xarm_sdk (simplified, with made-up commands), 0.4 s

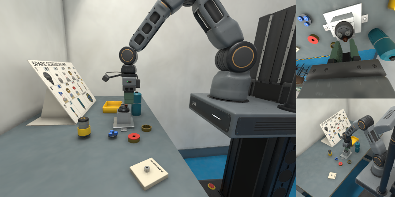R 480 -65 112, -1 0 -100, 5 -100 0, 24. Base. Camera 469 522 259, -12 -97 -23, -99 12 4
arm.set_servo_cartesian([480.5, -65.1, 111.6, -180.0, 0.6, 2.7])
arm.set_gripper_position(215)
base.move(0.0, 0.0, 0.0)

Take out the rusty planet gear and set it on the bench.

arm.set_servo_cartesian([480.1, -65.2, 96.7, -180.0, 0.6, 2.6])
